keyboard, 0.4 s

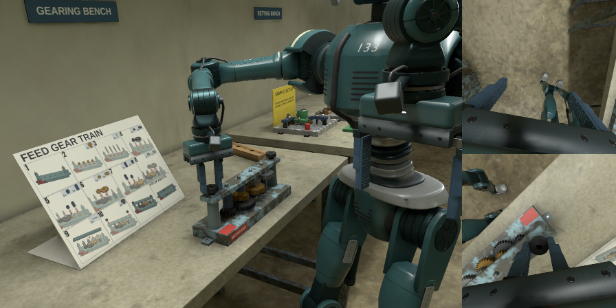R -70 352 857, 0 100 0, -88 0 -48, 31. L 206 202 438, 0 100 0, -60 0 80, 110. Base. Camera 492, -2 30 95, 100 6 0

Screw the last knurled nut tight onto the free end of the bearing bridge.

R> z15
